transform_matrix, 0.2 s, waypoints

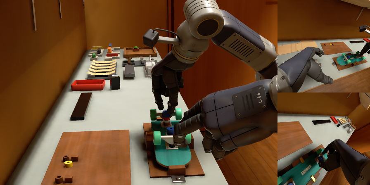R 499 -162 68, 1 1 -100, 56 -83 0, 13, tips 15 27 124, 15 67 126, 6 43 74, -10 40 66, -22 40 60. L 406 151 121, 10 -70 -70, -99 -14 0, 91, tips 15 6 124, 24 -100 125, 6 -101 125, -10 -40 66, -21 -39 59. Base. Camera 459 704 331, 11 -96 -26, -99 -11 -3
right matrix: 0.829 0.559 0.013 0.499 0.559 -0.829 0.009 -0.162 0.016 0.000 -1.000 0.068; gripper: 0.013; thumb: 0.015 0.027 0.124; index: 0.015 0.067 0.126; middle: 0.006 0.043 0.074; ring: -0.010 0.040 0.066; little: -0.022 0.040 0.060
left matrix: 0.099 -0.990 0.097 0.406 -0.697 -0.139 -0.704 0.151 0.711 0.002 -0.704 0.121; gripper: 0.091; thumb: 0.015 0.006 0.124; index: 0.024 -0.100 0.125; middle: 0.006 -0.101 0.125; ring: -0.010 -0.040 0.066; little: -0.021 -0.039 0.059
base: 0.000 0.000 0.000

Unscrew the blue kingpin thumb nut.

right matrix: 0.878 0.478 0.007 0.497 0.478 -0.878 -0.001 -0.162 0.006 0.004 -1.000 0.066; gripper: 0.014; thumb: 0.015 0.026 0.124; index: 0.015 0.067 0.125; middle: 0.006 0.044 0.074; ring: -0.010 0.041 0.066
left matrix: 0.099 -0.990 0.097 0.406 -0.696 -0.139 -0.704 0.152 0.711 0.002 -0.703 0.120; thumb: 0.015 0.007 0.124; middle: 0.006 -0.100 0.125; little: -0.021 -0.039 0.060
